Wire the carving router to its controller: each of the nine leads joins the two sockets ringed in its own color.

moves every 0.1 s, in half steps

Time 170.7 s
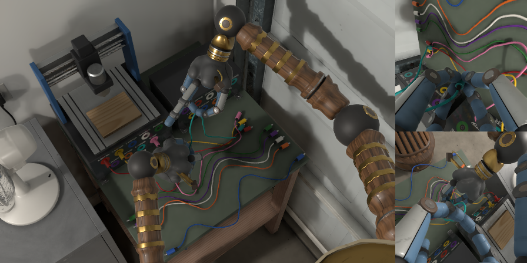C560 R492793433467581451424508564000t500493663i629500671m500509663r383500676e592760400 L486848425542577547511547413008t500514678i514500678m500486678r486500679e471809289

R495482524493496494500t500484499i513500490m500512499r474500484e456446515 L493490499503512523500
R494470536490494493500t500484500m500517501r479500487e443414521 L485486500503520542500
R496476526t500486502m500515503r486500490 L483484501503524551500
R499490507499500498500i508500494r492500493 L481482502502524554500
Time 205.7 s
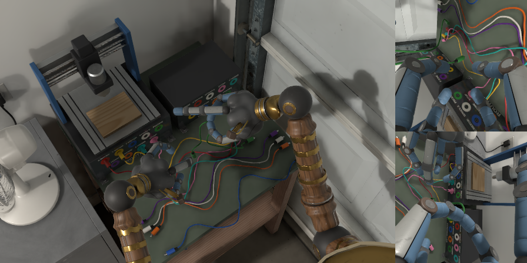C560 R501794425425563519503475597000t500493664i629500671m500508664r385500677e584822344 L474832411543565563532554422062t500541679i541500679m500459679r459500679e474820273

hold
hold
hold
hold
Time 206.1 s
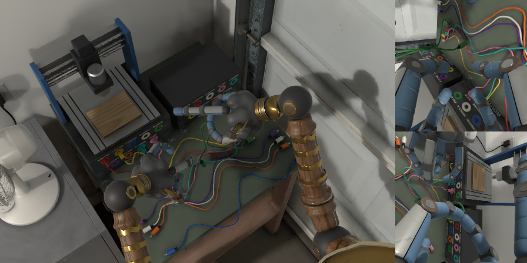C560 R501794425425563519503475597000t500493664i629500671m500508664r385500677e584822344 L474832411543565563532554422062t500541679i541500679m500459679r459500679e474820273

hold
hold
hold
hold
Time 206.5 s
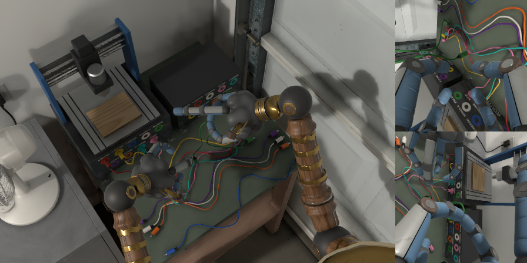C560 R501794425425563519503475597000t500493664i629500671m500508664r385500677e584822344 L474832411543565563532554422062t500541679i541500679m500459679r459500679e474820273

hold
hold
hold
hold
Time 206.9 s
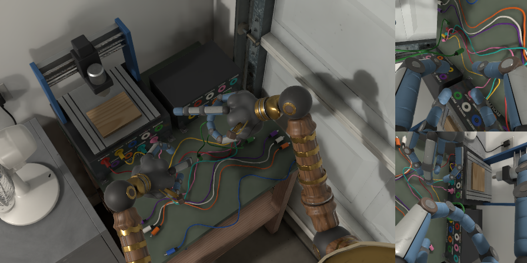C560 R501794425425563519503475597000t500493664i629500671m500508664r385500677e584822344 L474832411543565563532554422062t500541679i541500679m500459679r459500679e474820273

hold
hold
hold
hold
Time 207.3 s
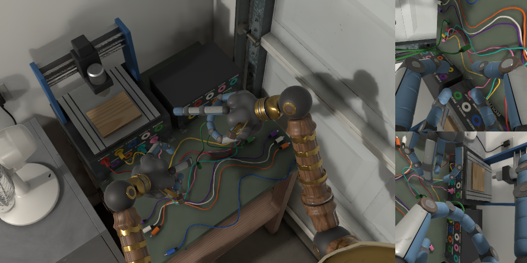C560 R501794425425563519503475597000t500493664i629500671m500508664r385500677e584822344 L474832411543565563532554422062t500541679i541500679m500459679r459500679e474820273

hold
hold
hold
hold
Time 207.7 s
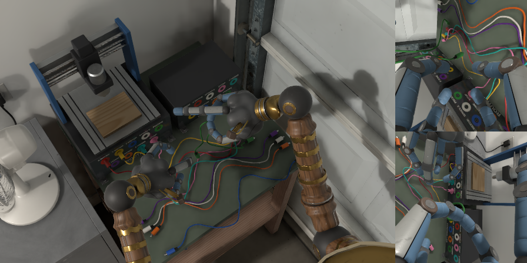C560 R501794425425563519503475597000t500493664i629500671m500508664r385500677e584822344 L474832411543565563532554422062t500541679i541500679m500459679r459500679e474820273

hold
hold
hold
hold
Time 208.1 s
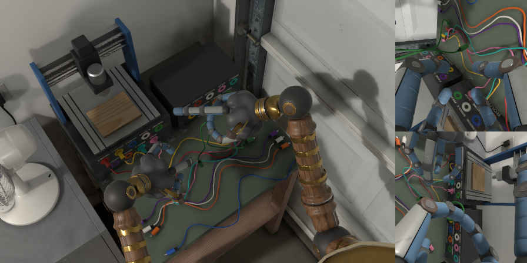C560 R501794425425563519503475597000t500493664i629500671m500508664r385500677e584822344 L474832411543565563532554422062t500541679i541500679m500459679r459500679e474820273

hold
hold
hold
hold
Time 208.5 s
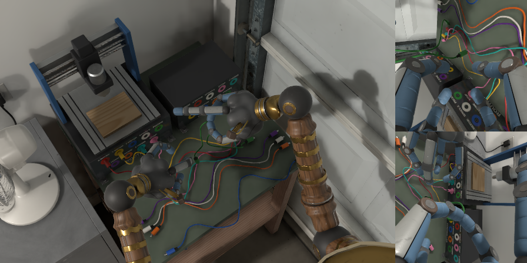C560 R501794425425563519503475597000t500493664i629500671m500508664r385500677e584822344 L474832411543565563532554422062t500541679i541500679m500459679r459500679e474820273

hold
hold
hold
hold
